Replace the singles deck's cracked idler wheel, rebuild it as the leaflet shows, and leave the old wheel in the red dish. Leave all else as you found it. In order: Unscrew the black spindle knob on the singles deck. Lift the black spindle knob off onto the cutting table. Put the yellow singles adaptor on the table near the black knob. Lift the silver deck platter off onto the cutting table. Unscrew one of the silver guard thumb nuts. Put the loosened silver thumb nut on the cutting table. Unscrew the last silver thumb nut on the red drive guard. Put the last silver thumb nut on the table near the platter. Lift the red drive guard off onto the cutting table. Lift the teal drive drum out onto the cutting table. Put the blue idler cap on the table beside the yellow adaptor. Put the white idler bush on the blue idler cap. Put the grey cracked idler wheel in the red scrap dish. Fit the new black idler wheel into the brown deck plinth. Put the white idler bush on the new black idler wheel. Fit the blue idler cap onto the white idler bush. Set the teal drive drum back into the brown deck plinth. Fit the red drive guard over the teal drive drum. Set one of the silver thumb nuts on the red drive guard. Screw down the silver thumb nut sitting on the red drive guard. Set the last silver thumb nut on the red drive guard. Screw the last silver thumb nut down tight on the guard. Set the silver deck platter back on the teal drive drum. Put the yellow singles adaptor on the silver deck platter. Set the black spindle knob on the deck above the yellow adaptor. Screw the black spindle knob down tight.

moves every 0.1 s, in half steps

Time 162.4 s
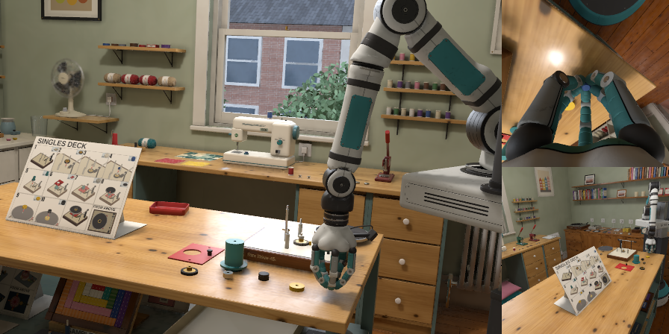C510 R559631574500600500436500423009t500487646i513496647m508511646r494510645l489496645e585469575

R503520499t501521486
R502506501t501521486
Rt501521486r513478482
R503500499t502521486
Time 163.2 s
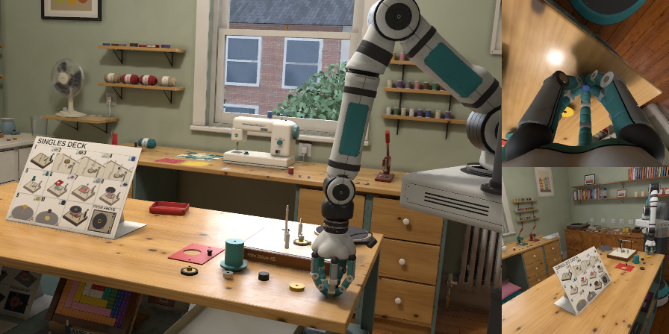C510 R559634574500600500436500423009t500487646i513496646m508511646r494510645l489496645e582472575

R502498501t500499500i499500500m500499500r500499500l501500500
R502496501i501500500m501500500r500501500l499500500
R503496499m501500499
R503496499t500500499i500500499m500500499r500500499l500500499
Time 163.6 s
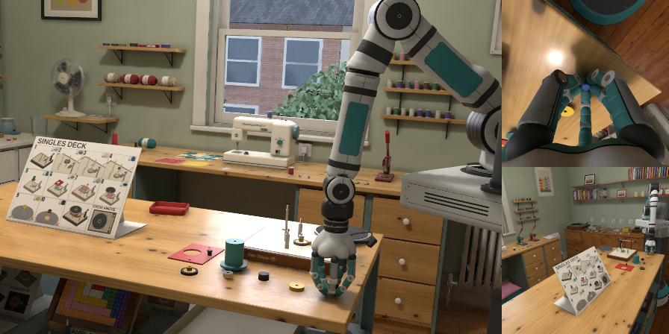C510 R559633574500600500436500423014t500485646i516495647m509513647r493512646l487495646e583472575

R503494499t500499499i500500499m500500499r499500499l499500499
R502492501t500495499i504499499m503503499r497504499l495499499
R502490501t500492500i506498499m505505499r494506500l492498500
Rt500494501m504505500r495506501l492498501
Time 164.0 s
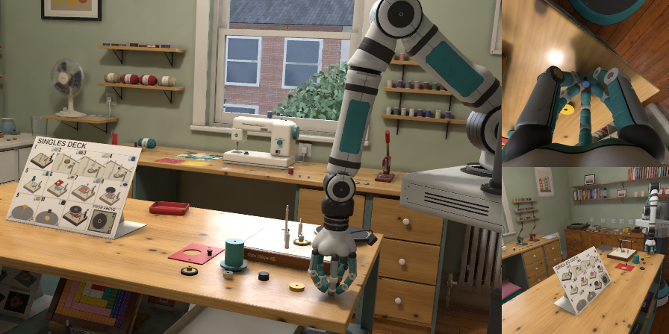C510 R559632574500600500436500423024t500479646i519494646m512516646r489515645l482494645e584471575

Rt500497501m502503501l495499502
Ri501500501
hold
hold
R503474499i499500500m499499500l501500500
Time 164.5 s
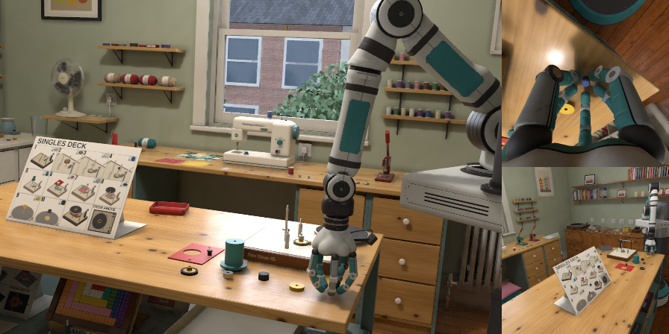C510 R559632574500600500436500423029t500477647i521493647m513518647r487518646l479493647e584470575

R502448501t500504498i494502497m496495497r503496498l506502497
R499424512t500501500i499500500m499499500r500500501l501500500
R499410523t500502499i496501498m498497498r502497499l504501498
R495408540t500505497i492503496m495494496r505494496l508502496
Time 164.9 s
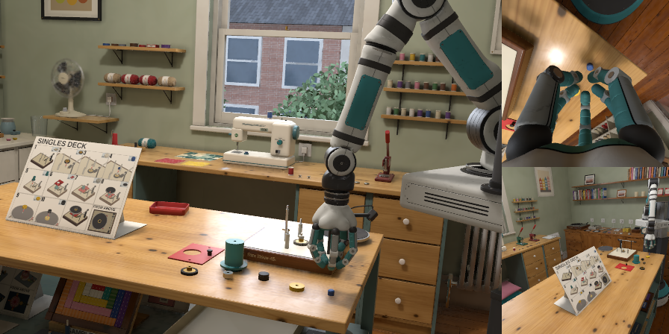C510 R558617577499600500436500423024t500479646i519494646m511515646r488517646l482494646e596459576

R492414555t500500501i501500501m501502501r500500501l498499501
R489422567l496499502
R488430576r497504503
R488440583i503499501
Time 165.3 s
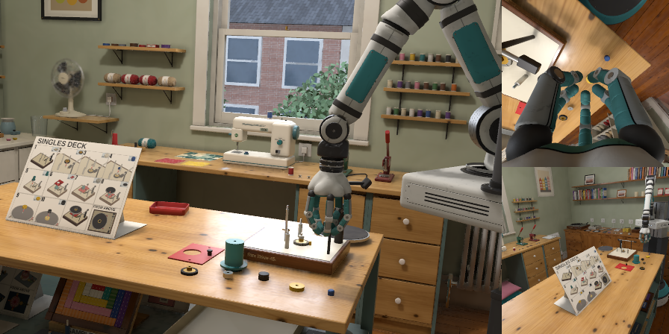C510 R556600590499600500436499423024t500479647i519494646m511516646r489516647l481494646e610451582

R486448589r499501500
R484454593
R483460594
R484466595
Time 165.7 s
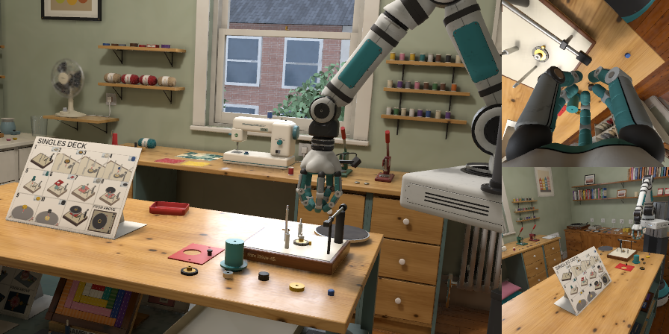C510 R551589613500600499436499423026t500479647i520494647m512517646r488517647l480494646e614450588

R485474598
R484482600
R484490600
R486504589
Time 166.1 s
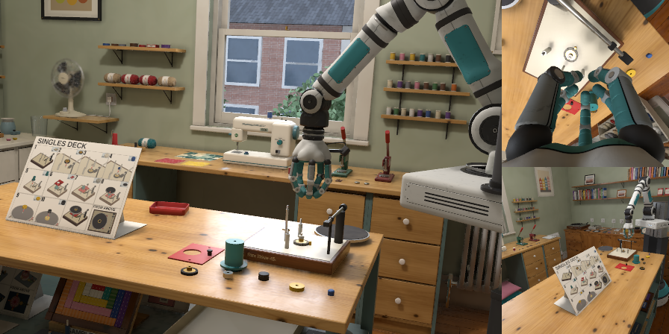C510 R547587634500600499436499423026t500479647i520494647m512517646r488517647l480494646e612453596

R489518574
R494530544
R499536519
R503524502
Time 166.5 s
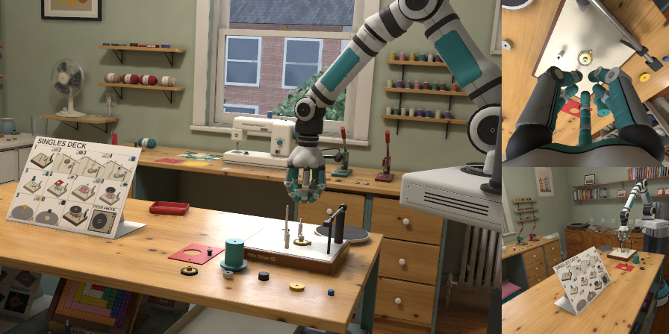C510 R546593642500600499436500423026t500479647i520494647m512517646r488517647l480494646e607458603

R503508499
hold
hold
R503522499
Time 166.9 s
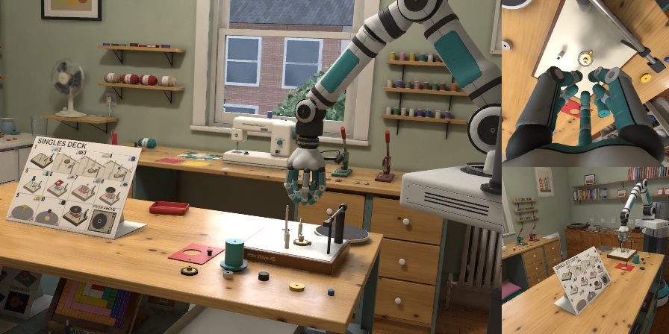C510 R546594642500600500436500423026t500479647i520494647m512517646r488517647l480494646e606458603

R503550499
R503576499
R503586499
R503580499
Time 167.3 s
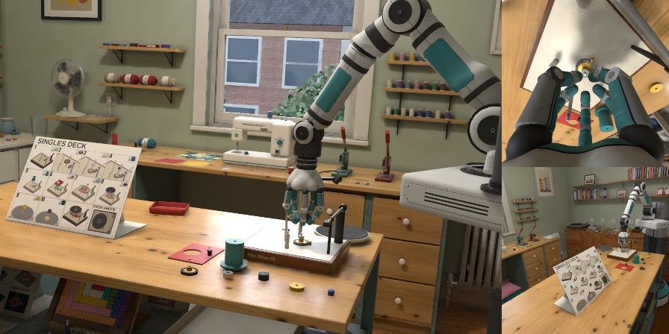C510 R546611642500600500436500423026t500479647i520494647m512517646r488517647l480494646e599466608

R503564499
R503544499
R504526501
R503510499
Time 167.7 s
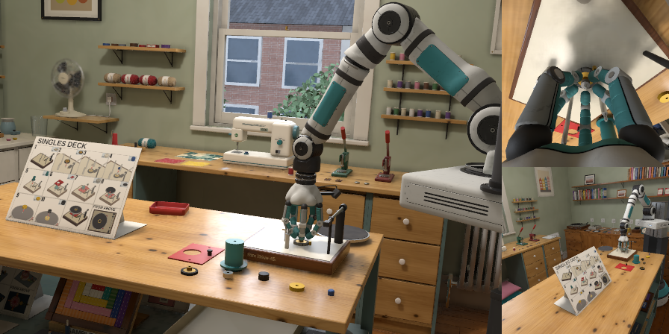C510 R546620642500600500436500423026t500479647i520494647m512517646r488517647l480494646e594472611

R503502499
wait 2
Rt500504500i497501500m498497500r502497500l503501500
Rt500506500i495501500m498496500r503496500l504501500
Rm497496500r503496500l504501500
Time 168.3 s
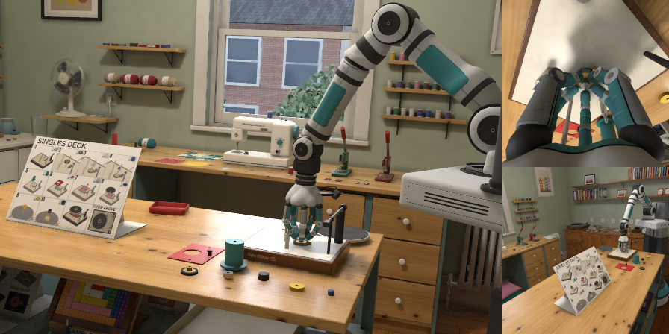C510 R546620642500600500436500423021t500482647i518494647m511515647r489515647l482494646e593472611

Rt500506500i495501500m497496500r503495500l505501500
Ri495502500m497496500r503496500l504501500
Rt500501500i498501500m499498500r501498500
Rt500505497i495502497m496495496r504495496l505502497
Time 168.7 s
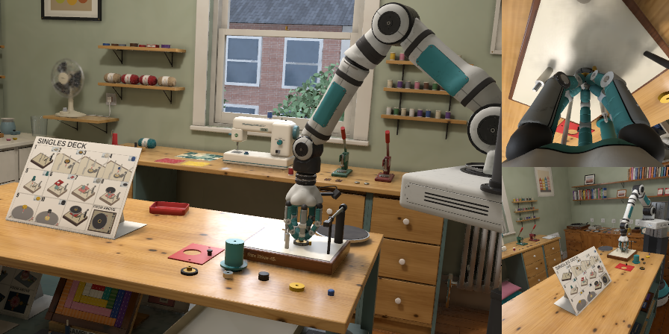C510 R546620642500600500436500423014t500486648i514495647m509513647r491512648l486495647e593472611

Rt500509494i490503493m493490492r507490492l509503493
Ri489503493l510504493
Rt500510494i488504492m492489492r508489492l511504493
Rt500511494m492489492
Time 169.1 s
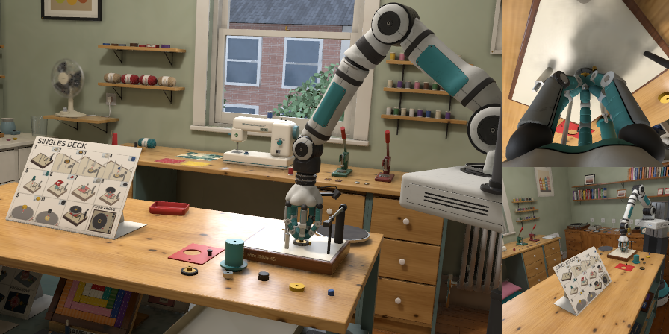C510 R546620642500600500436500423011t500487646i512496646m508512646r492511646l487495645e593472611

Rr508489492
Rm492488492l511505494
R503490499i488503493
R503478499
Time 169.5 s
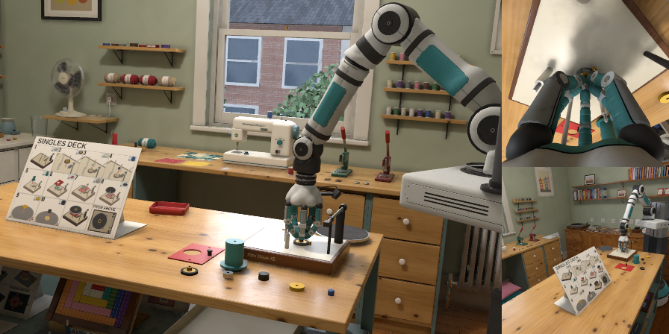C510 R546619642500600500436500423011t500487646i512496645m508512646r492511646l487495645e594472611

R503458499
R503440499
R503422499
R503408499
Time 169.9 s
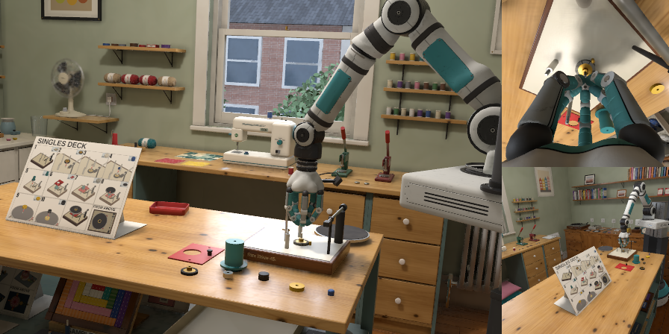C510 R546608642500600500436500423011t500487646i512496645m508512646r492511646l487495645e599465607

R506414487
R510434463
R513456437
R517472413
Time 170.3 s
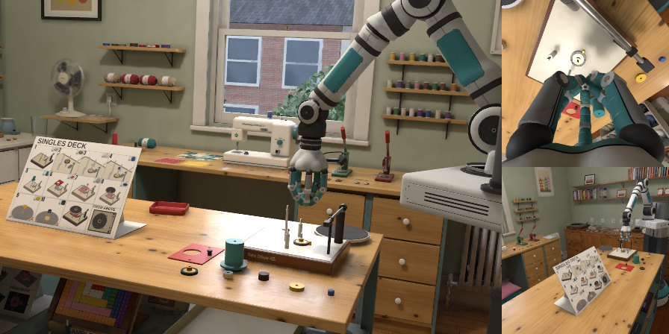C510 R547594637499600500436500423011t500487646i512496645m508512646r492511646l487495645e608456599

R522486399i488502493m493488492r509489492l510506493
R522496395
R522506395
R522512395
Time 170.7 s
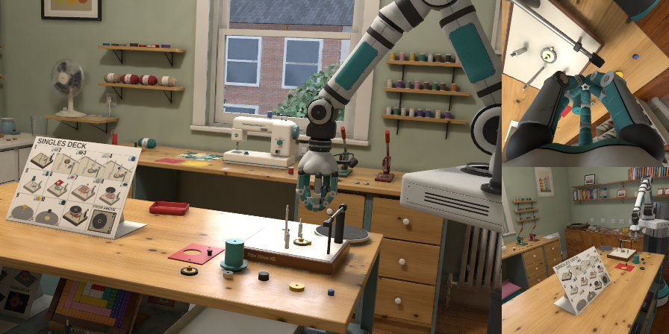C510 R552592613500600501436500423011t500487646i512495645m509511646r493512646l487496645e613451589

R524518396
R523524397i489504494m491489492r507487492l510503494
R521534401
R520542405
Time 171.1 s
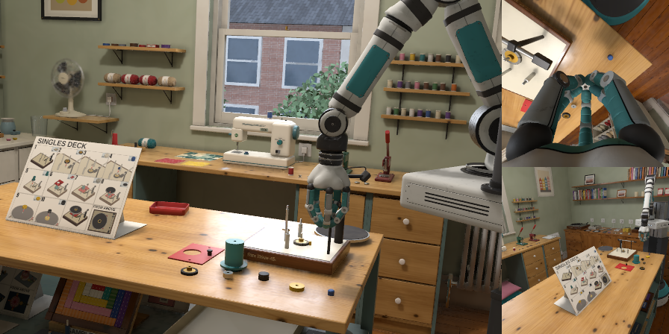C510 R556598591500600501436500423011t500487646i512495646m509511646r493512646l487497645e612450581

R519556414
R516570429
R512572450t500511493i489505493r506487492l510502494
R507564476
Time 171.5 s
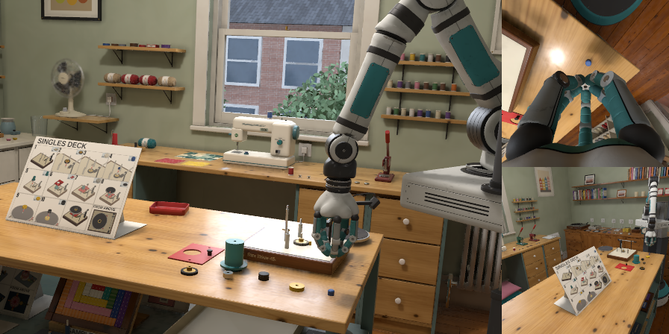C510 R559610576500600501436501423011t500487646i512495646m508511646r493512646l487496645e601456575

R504544493
R503520499
R502502501
Ri489502494r509489492l509506495
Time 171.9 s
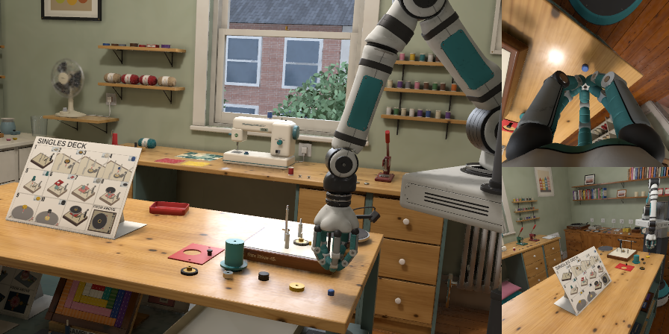C510 R559618574500600500436500423011t500487646i513497645m508512646r491510646l488494645e596460574

hold
hold
hold
hold
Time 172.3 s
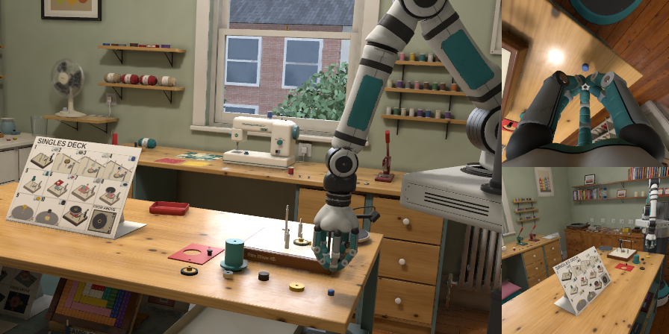C510 R559617574500600500436500423011t500487646i512497645m508512646r491511646l487495645e596459575

R503522499i489501494m493488492l510506494
R506548499
R506556499
R504550501
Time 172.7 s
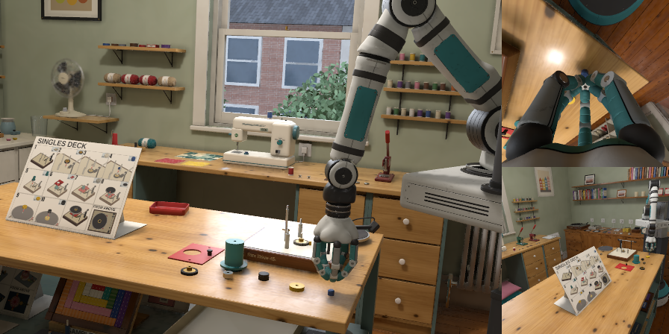C510 R560626574500600500436500423011t500487646i512496645m508511646r492511646l487495645e589465574

R502536501
R502520501
R503506499
hold
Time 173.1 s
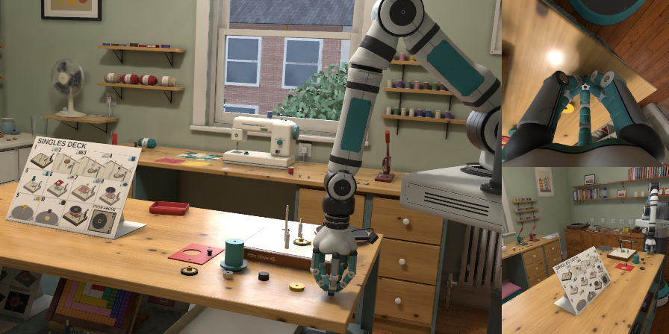C510 R560631574500600500436500423011t500487646i512496645m508511646r492511646l487495645e585469574

hold
Rr509489492l509506494
Rt500508495i491501495m494491494r507491493l507505495
Rt500503498i497500498m498497498r502497498l503502498
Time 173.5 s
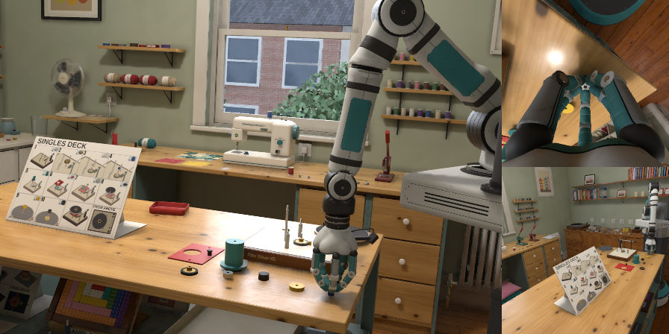C510 R560631574500600500436500423012t500487646i512496646m508511646r492511646l487495645e585469574

Rt500499500i501500500m500501500r499500500l500499500
Rr499500500l499499500
Rt500499500i501500500m500501500r499500500
Rm501500500r499501500l499500500
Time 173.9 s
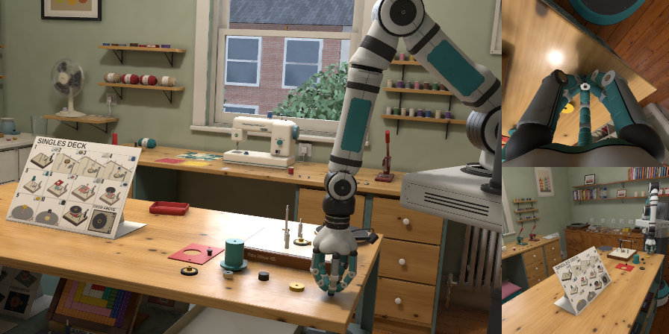C510 R560631574500600500436500423015t500485646i514495646m509513646r490512646l486494646e585469574

Rt500497500i503499500m502502500r498502500l497500500
Rt500495500i505498500m503504500r497504500l495499500
Rr498504500
Rt500497500m502502500l497499501
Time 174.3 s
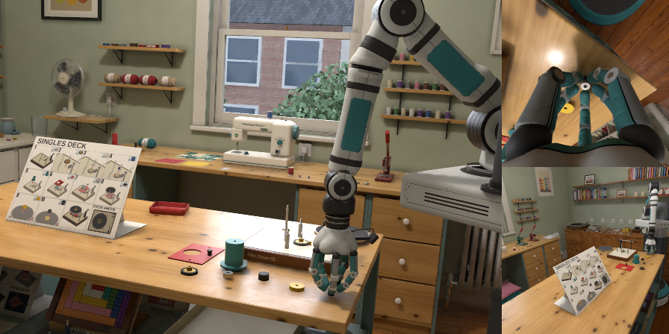C510 R560631574500600500436500423024t500480646i518494646m512516646r488516646l482493646e585469574

hold
Ri501500501l499500501
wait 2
R502476501t500503500i497501500m498498500r502498500l503501500
R503450502t500501499i497501498m499499499r501498499l503501498
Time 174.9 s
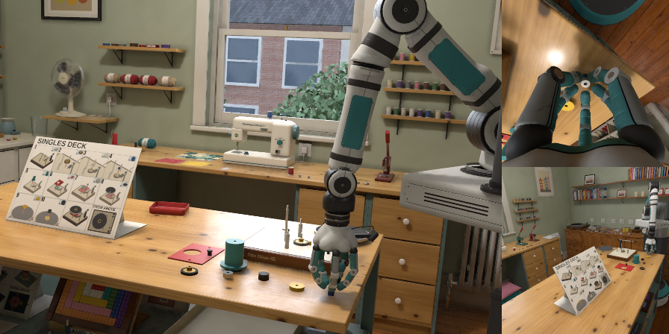C510 R559628574500600500436500423023t500481646i519494647m512516646r488516646l481494647e586468574

R502424511t500505498i492503496m496494497r505494497l508503496
R497410522t500502500i498501500m499499500r501499500l502501500
R493408539t500501500i499500500m499499500r501499499l501501500
R491414554t500503499i495501498m497496498r503495498l505502498
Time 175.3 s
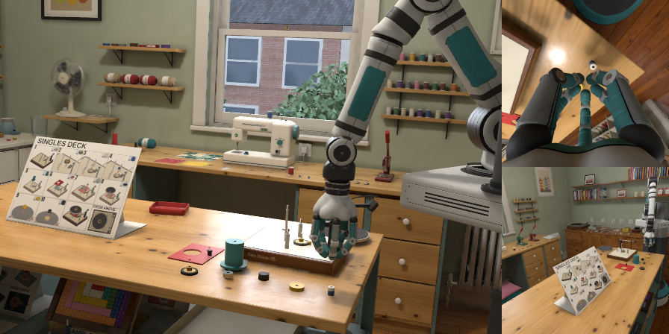C510 R559612579499600500436499423017t500483646i515495645m510514645r491513645l485495645e601456577

R489424570t500500501i501499501m500500501r499500501l499500501
R487432578t500502499i497501499m499498499r501498499l502501499
R485442584t500498501i504499502m502503502r498503502l496499502
R484448588t500499501m501502502
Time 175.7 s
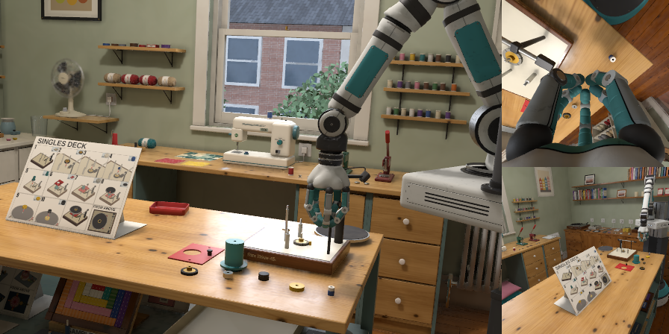C510 R555596597499600499436499423015t500484645i514495645m509513645r491512645l486496645e612450583

R484456593i503499502m501502502
R484462595
R483468597
R482474599
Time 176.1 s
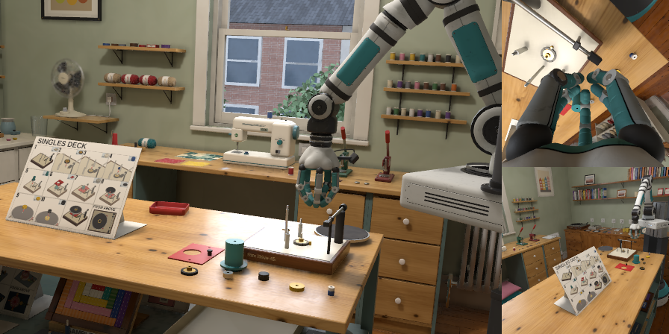C510 R551588618500600499436499423018t500483647i517495647m510514647r490514646l484495646e615450589

R484482600
R484490600
R486504589
R488518576
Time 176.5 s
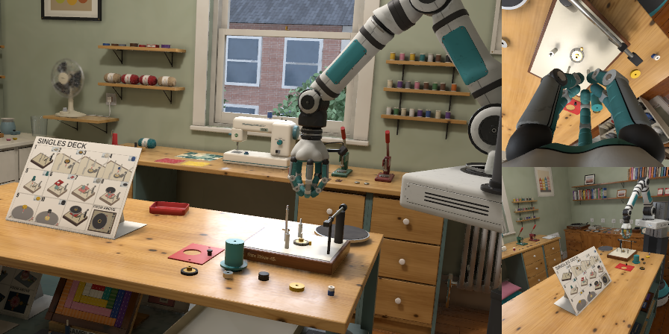C510 R547588638500600499436499423018t500483647i517495647m510514647r490514646l484495646e611454598

R493532546
R498536518
R502524501
hold
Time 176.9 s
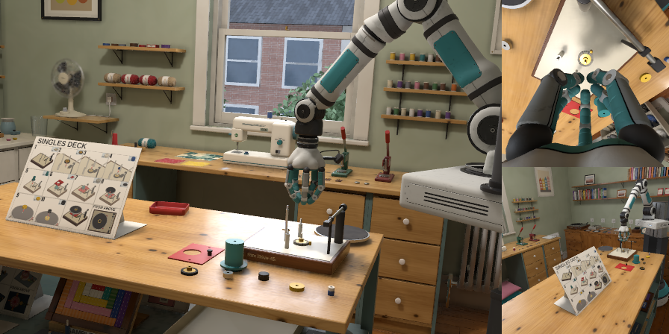C510 R546594642500600500436500423018t500483647i516495647m510514647r490514646l484495646e606458603

hold
hold
R504518501
R504538501
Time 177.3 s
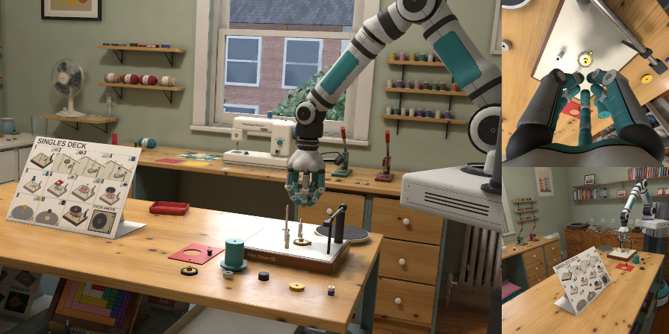C510 R546597642500600500436500423018t500483647i516495647m510514647r490514646l484495646e605459604

R503560499
R503570499
R503576499
R503574499
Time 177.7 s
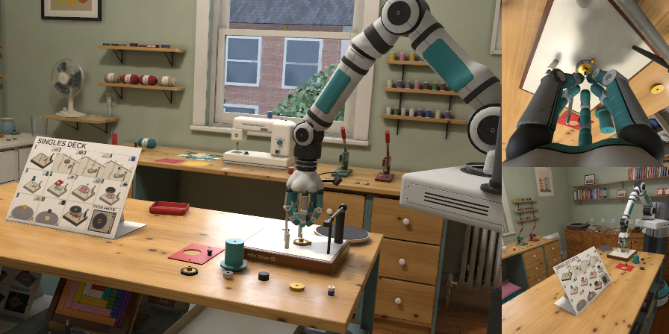C510 R546610642500600500436500423018t500483647i516495647m510514647r490514646l484495646e598466608

R503560499
R503544499
R503528499
R503518499
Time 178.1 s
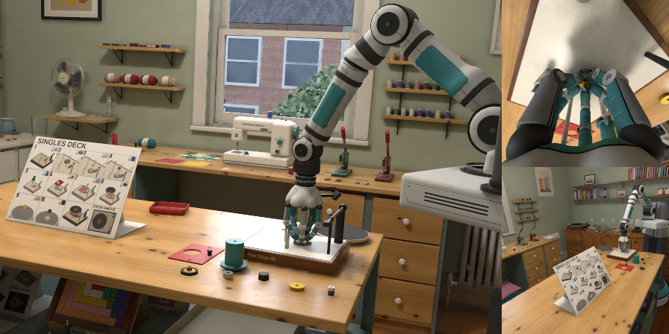C510 R546621642500600500436500423018t500483647i516495647m510514647r490514646l484495646e593473612

R503508499
hold
hold
Rt500504500i497501500m498497500r501498501l502500501
Rt500505500i495502500m497496500r502497501l504501501
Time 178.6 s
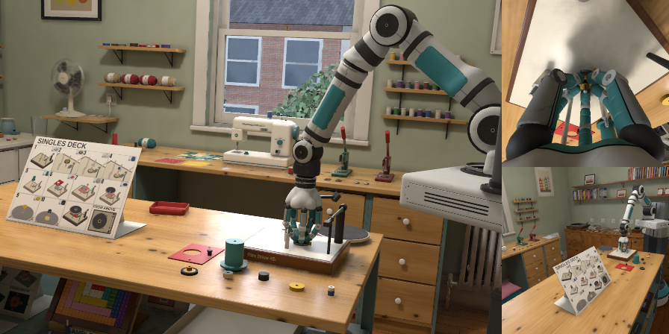C510 R546622642500600500436500423017t500484647i515495647m509514647r490514646l484495646e592473612

Rt500505500m497496500r503496500
Rt500501499i499501499m499498499r501498499l502500499
Rt500504497i495502496m497495496r503496496l505501496
Rt500507495i492503494m495492493r505493494l508503494
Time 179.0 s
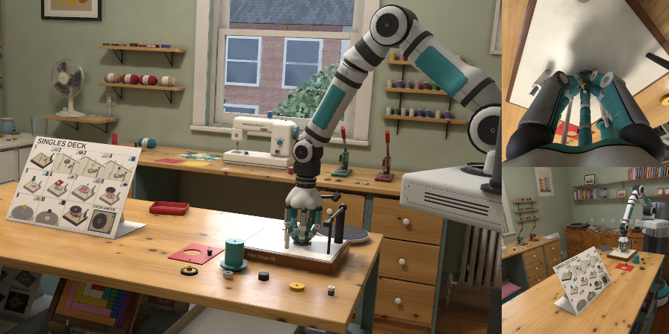C510 R546622642500600500436500423012t500486647i512496646m508511647r492511646l487495646e592473612

Ri492502495m495493495
Rt500506497i493502496m496493496r504494496l506502496
Rl506502497
hold
hold
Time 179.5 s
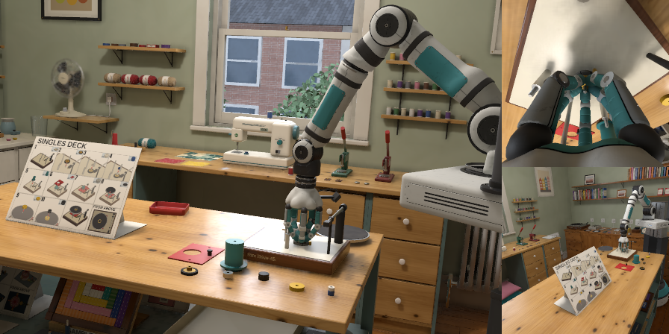C510 R546622642500600500436500423010t500487646i512496645m507511646r492511645l487496645e592473612

R502486501
R502474501
R503462499
R503454499
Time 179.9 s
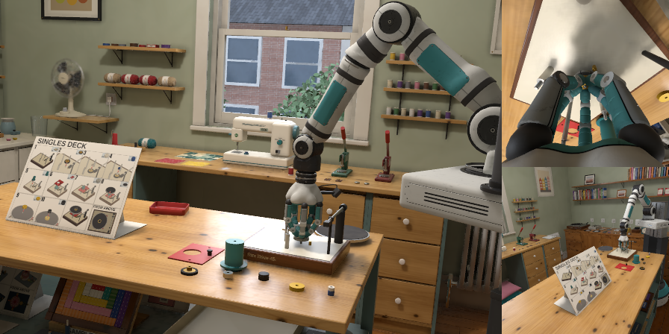C510 R546618642500600500436500423010t500487646i512496645m507511646r492511645l487496646e595471611

R503436499
R503420499
R504412498
R509414494
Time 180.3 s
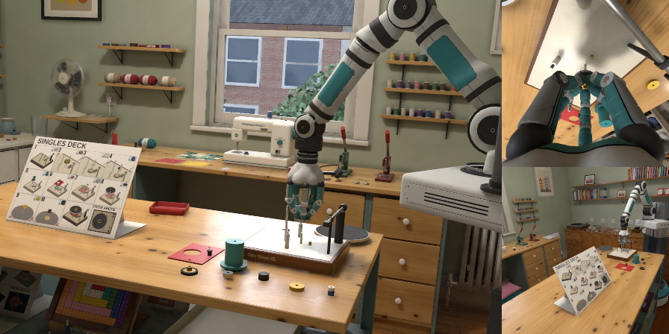C510 R546602642499600500436500423010t500487646i511496645m507511646r492511645l487496646e602462606

R521422487
R529434481
R531452479i494501497r504495497
R524468485
